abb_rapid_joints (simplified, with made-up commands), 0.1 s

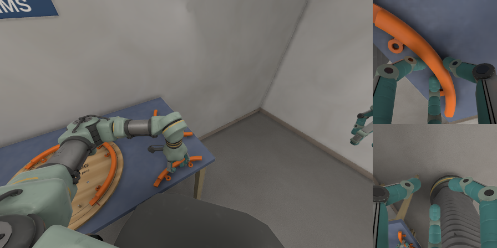R joints 119 56 -115 79 -112 113 -19, 521 -438 236, 0 0 -100, -100 -3 0, 46, tips 0 -32 147, 27 16 147, -27 16 147. L joints 66 37 -78 119 -149 119 86, 409 145 18, 0 0 -100, 68 73 -1, 27, tips 0 22 147, 18 -12 147, -17 -11 147. Torso joints 310. Base. Camera 106 20 569, 70 19 -69, 25 -97 0
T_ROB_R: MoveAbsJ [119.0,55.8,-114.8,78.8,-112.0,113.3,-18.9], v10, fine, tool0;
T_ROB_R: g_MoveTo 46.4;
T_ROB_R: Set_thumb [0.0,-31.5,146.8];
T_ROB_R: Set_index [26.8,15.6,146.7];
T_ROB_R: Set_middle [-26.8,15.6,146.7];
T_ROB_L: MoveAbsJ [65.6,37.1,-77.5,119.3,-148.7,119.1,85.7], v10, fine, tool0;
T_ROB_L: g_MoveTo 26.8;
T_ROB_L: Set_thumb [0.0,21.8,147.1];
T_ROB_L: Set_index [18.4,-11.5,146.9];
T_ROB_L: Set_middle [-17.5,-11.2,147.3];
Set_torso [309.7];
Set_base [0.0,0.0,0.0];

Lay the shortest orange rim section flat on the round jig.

T_ROB_R: MoveAbsJ [118.9,55.8,-114.8,78.7,-112.0,113.3,-19.0], v10, fine, tool0;
T_ROB_R: g_MoveTo 46.7;
T_ROB_R: Set_thumb [0.0,-30.7,146.2];
T_ROB_R: Set_index [27.1,15.8,146.9];
T_ROB_R: Set_middle [-27.0,15.8,146.9];
T_ROB_L: MoveAbsJ [65.4,37.1,-77.6,119.1,-148.8,118.9,85.7], v20, fine, tool0;
T_ROB_L: g_MoveTo 1.8;
T_ROB_L: Set_thumb [0.0,7.8,139.1];
T_ROB_L: Set_index [0.4,-0.5,135.9];
T_ROB_L: Set_middle [0.5,-0.2,135.3];
